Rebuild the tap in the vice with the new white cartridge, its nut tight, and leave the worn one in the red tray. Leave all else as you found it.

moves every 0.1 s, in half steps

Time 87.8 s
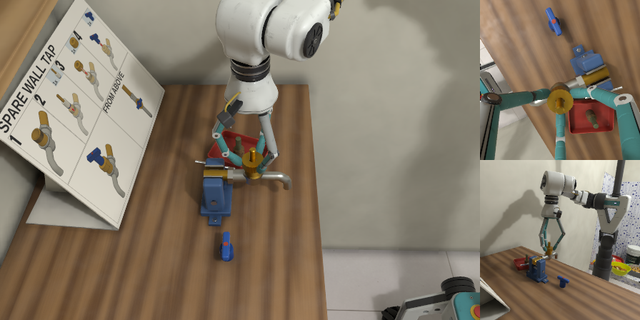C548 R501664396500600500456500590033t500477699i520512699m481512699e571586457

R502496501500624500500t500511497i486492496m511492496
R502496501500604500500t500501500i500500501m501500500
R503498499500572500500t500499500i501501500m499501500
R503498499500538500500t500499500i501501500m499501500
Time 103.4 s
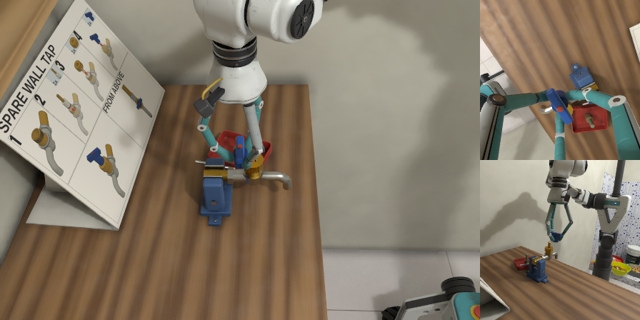C548 R497648387500600500452500588019t500483699i514508699m487508699e568580443

R537498581
R526514553
R516520530
R507516509
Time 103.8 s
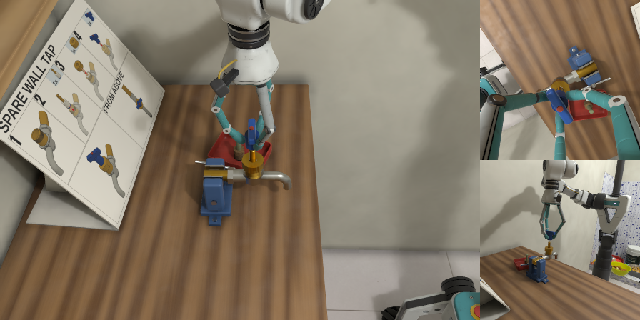C548 R501650396500600500452501588019t500483699i514508699m487508699e571580455

hold
hold
R503498499
hold
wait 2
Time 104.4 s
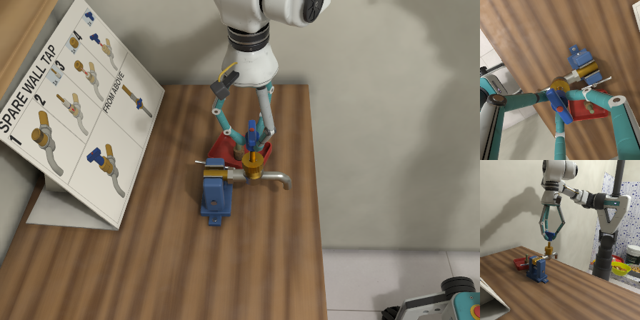C548 R501651397501600500452500588019t500483699i514508699m487508699e571581456

R503498499501502503500i488490495m511491495
R501500498501506503500
R501502498500506500500
R501506498500504500500
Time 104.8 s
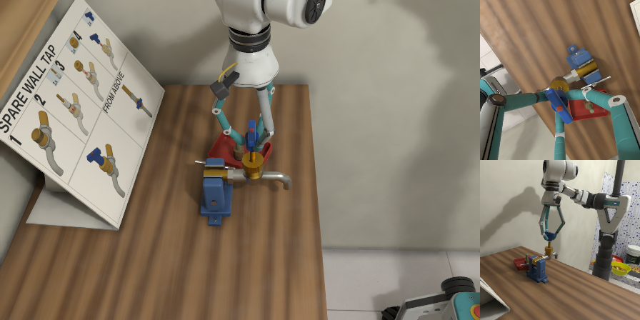C548 R501651397500600500454500589019t500483699i514508699m487508699e571581456

R503510499e498502499
R503512499
R503510499
R503510497
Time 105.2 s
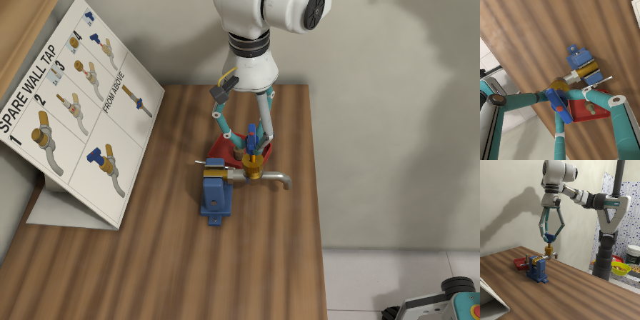C548 R501654397500600500455500589019t500482699i514508699m487508699e571581456

R503510499
R503510499
R501510498
R503510499
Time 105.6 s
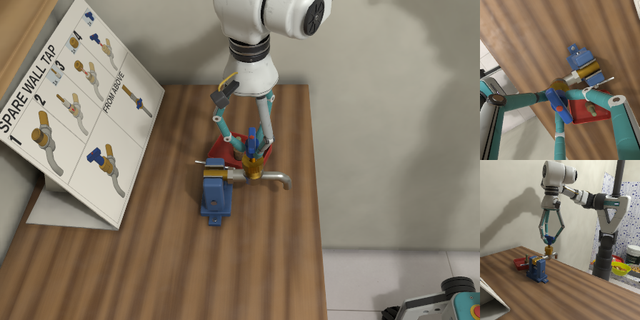C548 R501656397500600500455500589019t500482699i514507699m487507699e571582456

R503512499
R503512499
R501512496
R501510496
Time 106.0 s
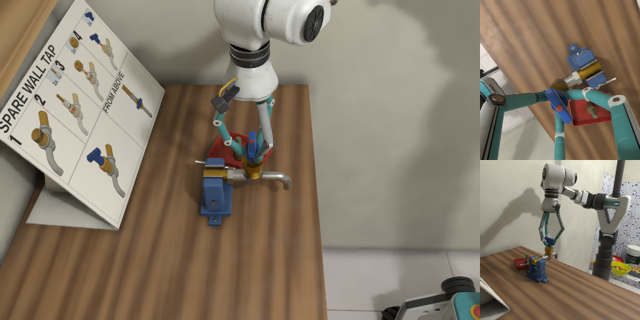C548 R501658397500600500455500589019t500482699i514507699m487507699e571584457

R503508497
hold
R503502499
Rm509492496
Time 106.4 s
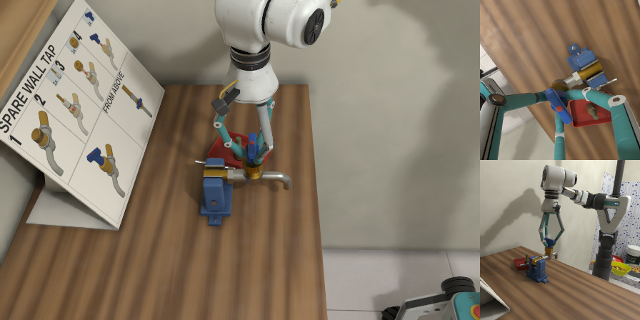C548 R501659397500600500455500589019t500482699i514507699m487507699e571584457

hold
hold
Rt500505498i494496497m505496498
R503500499t500500501i500500501m501500500
Rt500499500i501500500m499501500
